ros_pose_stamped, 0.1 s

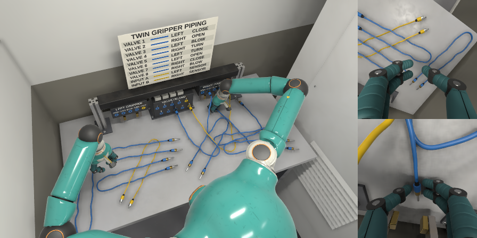R 451 -487 20, 21 -10 -97, 19 98 -6, 20, tips 0 -19 146, 12 17 146, -12 18 146. L 502 175 201, 1 0 -100, -1 100 0, 15, tips 0 17 146, 12 -16 146, -12 -15 147. Base. Camera 18 294 1128, 39 -43 -82, -72 -69 2
right_pose: {position: {x: 0.4513, y: -0.4871, z: 0.0200}, orientation: {x: 0.090, y: 0.989, z: -0.042, w: 0.112}}
right_gripper: {position: 0.0197}
right_thumb: {thumb_x: 0.0000, thumb_y: -0.0193, thumb_z: 0.1455}
right_index: {index_x: 0.0115, index_y: 0.0169, index_z: 0.1458}
right_middle: {middle_x: -0.0115, middle_y: 0.0180, middle_z: 0.1465}
left_pose: {position: {x: 0.5024, y: 0.1748, z: 0.2008}, orientation: {x: -0.003, y: 1.000, z: 0.001, w: 0.003}}
left_gripper: {position: 0.0152}
left_thumb: {thumb_x: 0.0000, thumb_y: 0.0168, thumb_z: 0.1458}
left_index: {index_x: 0.0115, index_y: -0.0157, index_z: 0.1463}
left_middle: {middle_x: -0.0115, middle_y: -0.0155, middle_z: 0.1465}
base: {forward: 0.0000, left: 0.0000, turn_left: 0.000}

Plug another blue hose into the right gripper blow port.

right_pose: {position: {x: 0.4519, y: -0.4882, z: 0.0176}, orientation: {x: 0.092, y: 0.989, z: -0.044, w: 0.108}}
right_gripper: {position: 0.0109}
right_thumb: {thumb_x: 0.0000, thumb_y: -0.0143, thumb_z: 0.1455}
right_index: {index_x: 0.0115, index_y: 0.0140, index_z: 0.1468}
right_middle: {middle_x: -0.0115, middle_y: 0.0131, middle_z: 0.1465}
left_pose: {position: {x: 0.5030, y: 0.1744, z: 0.2007}, orientation: {x: -0.003, y: 1.000, z: 0.001, w: 0.002}}
left_thumb: {thumb_x: 0.0000, thumb_y: 0.0166, thumb_z: 0.1453}
left_index: {index_x: 0.0115, index_y: -0.0163, index_z: 0.1467}
left_middle: {middle_x: -0.0115, middle_y: -0.0158, middle_z: 0.1463}
base: {forward: -0.0002, left: 0.0001, turn_left: 0.000}
